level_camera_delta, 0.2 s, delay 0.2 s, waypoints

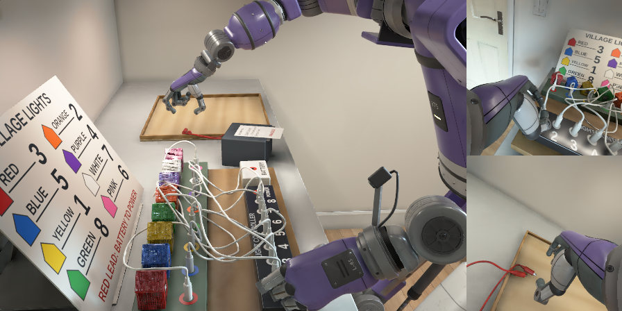R -147 404 1233, 0 100 0, -99 0 16, 35, tips 15 12 111, 15 81 112, 6 44 74, -10 41 66. L 52 401 483, -46 70 56, 80 4 60, 0, tips 18 -35 106, 19 -55 108, 6 -44 63, -10 -42 56. Base. Camera 465, -1 40 92, 100 1 0

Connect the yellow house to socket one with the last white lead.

R500500500i500500500m500500500r500500500 L502508500499500499500t502480487i504519485m500500500r500500500 B500500500
